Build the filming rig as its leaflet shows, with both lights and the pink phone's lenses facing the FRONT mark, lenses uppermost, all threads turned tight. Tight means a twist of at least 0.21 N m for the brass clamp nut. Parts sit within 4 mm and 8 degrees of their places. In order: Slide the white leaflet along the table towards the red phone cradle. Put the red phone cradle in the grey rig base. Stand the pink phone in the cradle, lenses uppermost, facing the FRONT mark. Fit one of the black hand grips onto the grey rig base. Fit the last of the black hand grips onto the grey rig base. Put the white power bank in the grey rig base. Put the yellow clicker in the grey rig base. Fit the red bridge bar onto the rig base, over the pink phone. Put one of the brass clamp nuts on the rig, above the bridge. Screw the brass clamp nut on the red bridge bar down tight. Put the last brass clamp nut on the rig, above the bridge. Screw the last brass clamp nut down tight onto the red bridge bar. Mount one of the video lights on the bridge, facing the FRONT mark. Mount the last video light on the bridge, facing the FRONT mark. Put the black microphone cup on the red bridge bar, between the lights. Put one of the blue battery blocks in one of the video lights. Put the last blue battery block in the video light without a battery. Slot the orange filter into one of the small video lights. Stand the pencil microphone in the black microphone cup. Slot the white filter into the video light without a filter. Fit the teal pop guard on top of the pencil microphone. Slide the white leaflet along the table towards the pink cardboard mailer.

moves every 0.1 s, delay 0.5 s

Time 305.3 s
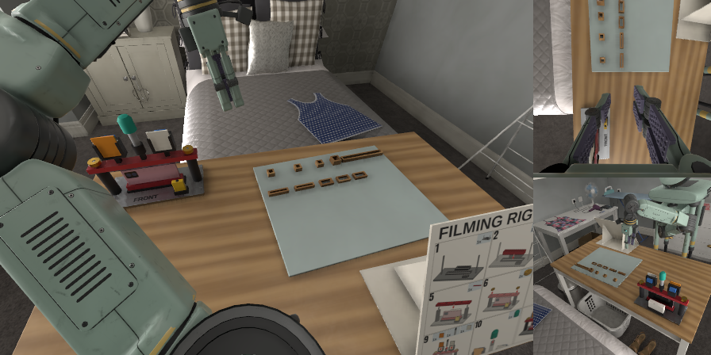C545 R482554364523597491523485404036e431533296 E488546

R557499496498499493500e519508522
R557498496498499493500e521513526
R558499497497499493500
R557499496497499493500
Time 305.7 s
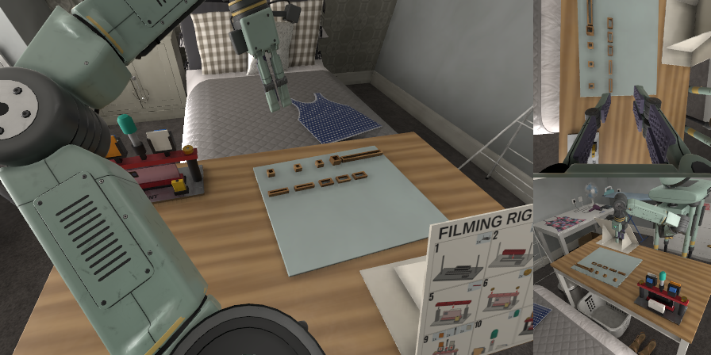C545 R507553362532594487523478405036e437534303 E488546

R558499495497498493500e526508521
R556499496498498493500e527513522
R556499497498498493500e530510520
R557499496498499493500
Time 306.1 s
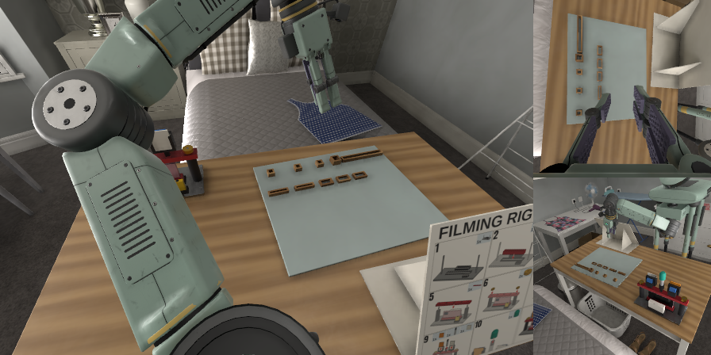C545 R531553359541590484523473407036e446538313 E488546

R557499496497499494500
R558499496497498493500
R557499497498498493500
R556499497498498493500
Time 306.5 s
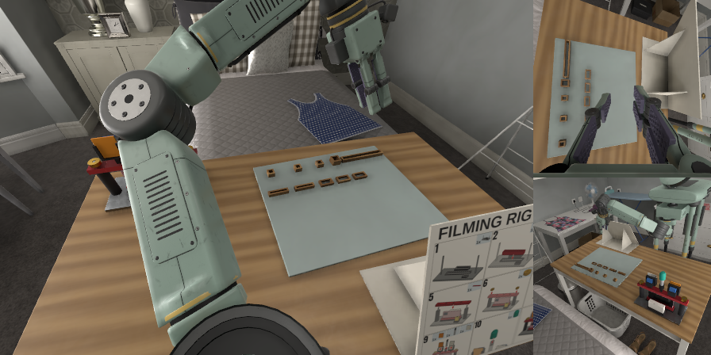C545 R555553357549585481522467408036e458541322 E488546

R557499497498498493500
R557499497498498494500
R557499496498499493500
R557499496498498493500
